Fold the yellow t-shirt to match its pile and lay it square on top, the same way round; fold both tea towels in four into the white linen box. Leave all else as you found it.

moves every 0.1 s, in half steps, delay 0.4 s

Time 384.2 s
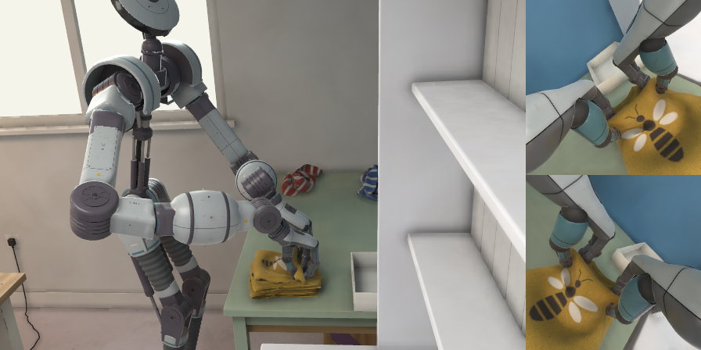C520 R515708599500600499594500535004t520537653i528563655m506560654e386629556 L513708632500600500403500524007t521461654i529433654m506435655e473678751

hold
hold
Rt504534488 Lt503465487
Ri498477490
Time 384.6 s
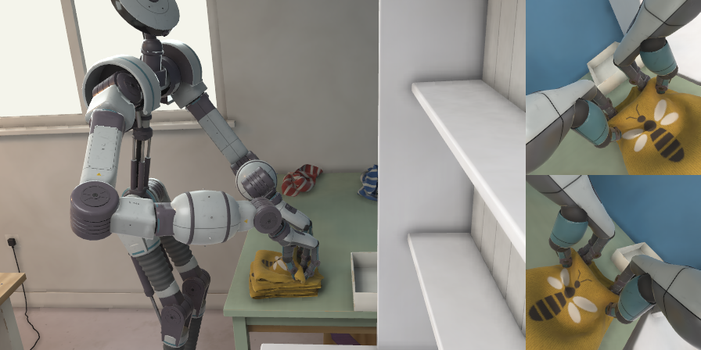C520 R515708599500600499594500535003t521538654i532563655m507561655e386629556 L513708632500600500403500523007t522461654i534434655m506435655e473678751

L500504498
Rt504535488
hold
Rt504536487
hold
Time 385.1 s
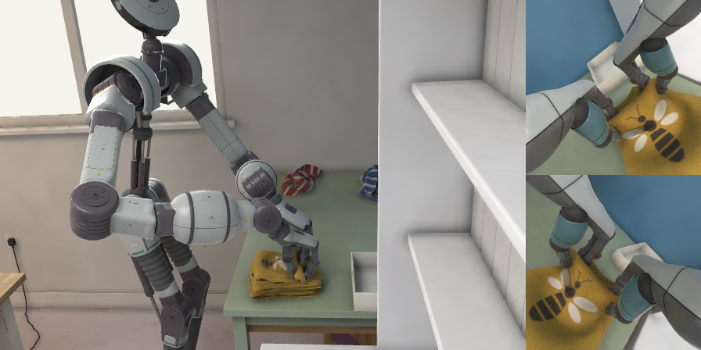C520 R515708599500600500594500535003t521537654i530562655m507560654e386629556 L513708632500600500403500523006t522461654i534435654m506435655e473678751

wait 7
R502498500501500496500 L504496499499500496500
R506490499500500492500 L508488500498500492500
R514486499502498489500 L515482501499500488500
R520486499503498485500 L518484500500500484500
R527492500502500483500 L527492500502500481500
R529500502502500483500 L531498501502500481500m501513494
R529502502501500485500 L529500502500500484500
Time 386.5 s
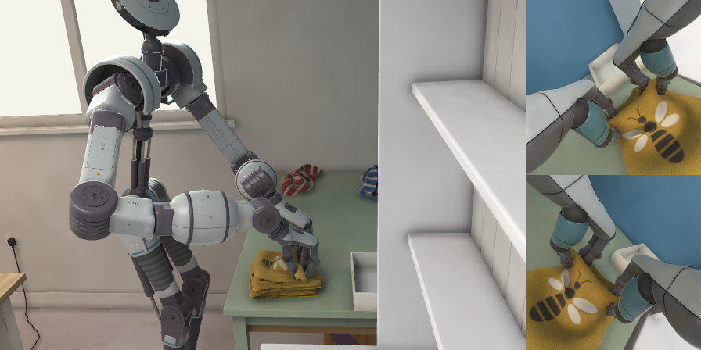C520 R516706599503600500594497535003t520537654i530562655m507560655e385628555 L514706632504600500403504523006t522461654i534435654m506435655e474678751

R525502503501500487500 L523502503501500485500
R521500503500500490500 L519502504502500489500
R515502503500500492500 L515502503500500492500e509494504
R508502500 L508502500e507494505
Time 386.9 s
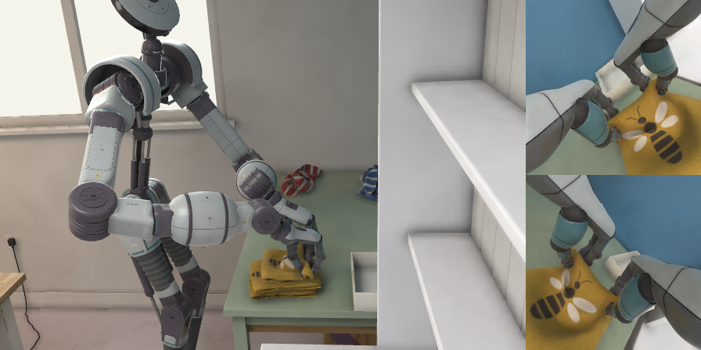C520 R523705599515599501592486535003t520537654i530562655m507561655e385631556 L521704632517599501404516523006t522461654i535435655m505435655e476676752

R502502500
hold
hold
hold
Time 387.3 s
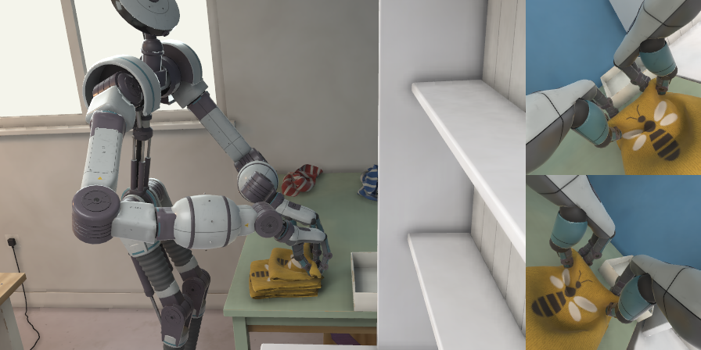C520 R527705599521598502591480535003t520537654i530562655m507561655e386633557 L525704632524597501405523523006t522461654i535435655m505435655e477675753

hold
R502498500t504531489i499482492m500493495 L502498502t502469489i494516493m501510495
R504494501t502515496i500502500m499507499 L502496502t500485495i495502497m501496498
R504494501t501496499i501517501m499519500 L502494502502500500500t500505499i498485500m501484499
R502496502t501488500i502521500m500524500 L502496502t500512500i500480500m501477501
R502498500t501485500i501522498m500520499 L504498499t500515500i500480499m500482499
